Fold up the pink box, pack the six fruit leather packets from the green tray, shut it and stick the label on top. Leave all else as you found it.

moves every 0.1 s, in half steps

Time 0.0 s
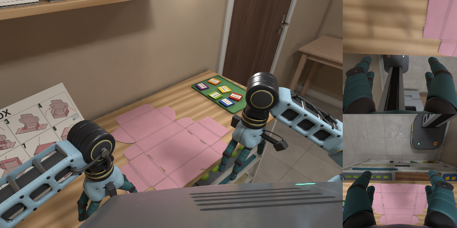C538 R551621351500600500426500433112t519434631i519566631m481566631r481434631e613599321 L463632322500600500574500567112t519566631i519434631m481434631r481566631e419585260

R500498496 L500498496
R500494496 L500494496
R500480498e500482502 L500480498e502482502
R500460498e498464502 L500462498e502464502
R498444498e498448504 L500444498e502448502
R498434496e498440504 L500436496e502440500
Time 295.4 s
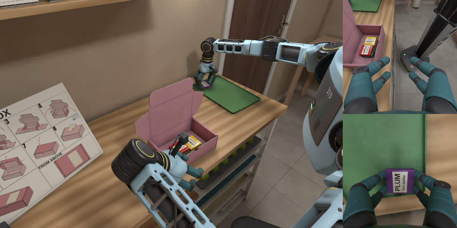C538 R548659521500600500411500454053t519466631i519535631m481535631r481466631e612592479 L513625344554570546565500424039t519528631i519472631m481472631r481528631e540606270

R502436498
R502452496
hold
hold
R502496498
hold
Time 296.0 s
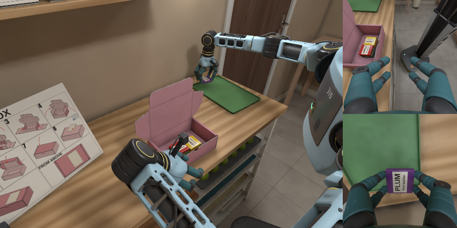C538 R548650521500600500411500454053t519466631i519535631m481535631r481466631e614590480 L513625344554570546565500424039t519528631i519472631m481472631r481528631e540606270

hold
R506468464500504500500
R512442425500512500500
R519438381500528500500e574480520
R526456352500544500500
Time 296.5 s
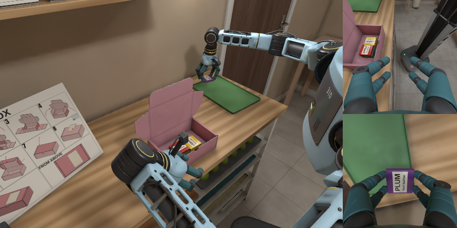C538 R550643509500600501407500462053t519466631i519535631m481535631r481466631e621588483 L513624344554570546565500424039t519528631i519472631m481472631r481528631e540606270

R527476336498554500500
R528486332498558500500
R528490332496560500500
R528492332496560500500
R526490332496560500500
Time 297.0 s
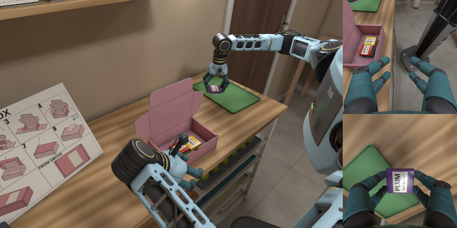C538 R555640475500600502400500503053t519466631i519535631m481535631r481466631e631587484 L513625344554570546565500424039t519528631i519472631m481472631r481528631e540606271

R526490332496560500500
R526490332496562500500e466514494
R524492334496562500500e451518491
R511492340498558500500e429524484
R490492348498554500500
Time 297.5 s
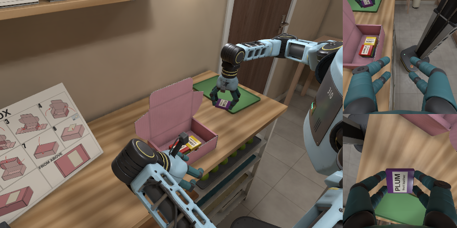C538 R558638442500600501410499544053t519466631i519535631m481535631r481466631e624590483 L513624344554570546565500424039t519528631i519472631m481472631r481528631e540606271

R452494364498548500500
R414498378498542500500
R387498392498538500500
R376498396498536502500
R376500400500534502500
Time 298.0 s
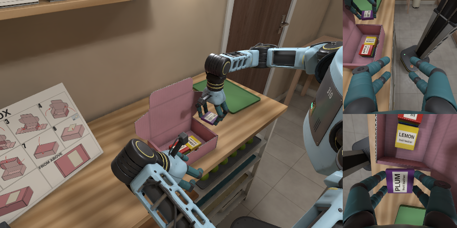C538 R538638418502600500427501569053t519466631i519535631m481535631r481466631e597596470 L513625344554570546565500424039t519528631i519472631m481472631r481528631e540606271

R383506407500532504500e392496400
R407526428500526504500
R435552451500516504500
R465572474500508504500
R485582490
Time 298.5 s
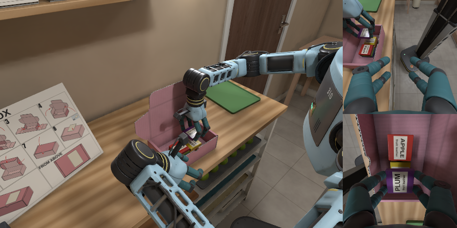C538 R522646406502600500438501578053t519466631i519535631m481535631r481466631e581598454 L513625344554570546565500424039t519528631i519472631m481472631r481528631e540606270

R498572498
R502554502
R504532502
Rt500508499i500487498m500487498r500512498
Rt500503500i500495500m500496500r500504500
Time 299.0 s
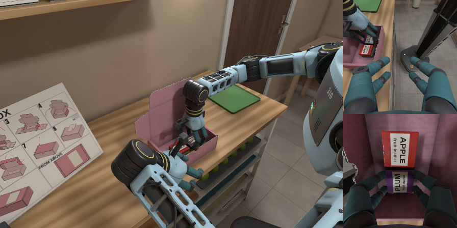C538 R522655406500600500438500578053t519466631i519535631m481535631r481466631e582602453 L513625344554570546565500424039t519528631i519472631m481472631r481528631e540606270

Rt500499500i500501500m500501500r500499500
Rt500497500i500503500m500503500r500497500
Rt500495500i500505500m500505500r500495500
Rt500492500i500508500m500508500r500492500
Rt500494500i500505500m500506500r500494500
Rm500503500
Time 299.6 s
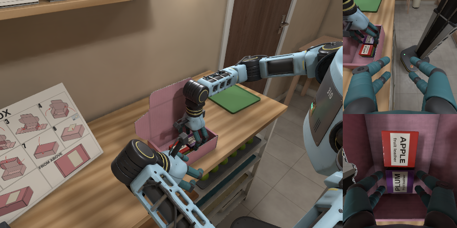C538 R522655406500600500438500578069t519458631i519543631m481542631r481458631e582602453 L513625344554570546565500424039t519528631i519472631m481472631r481528631e540606270

hold
hold
hold
hold
R502500504
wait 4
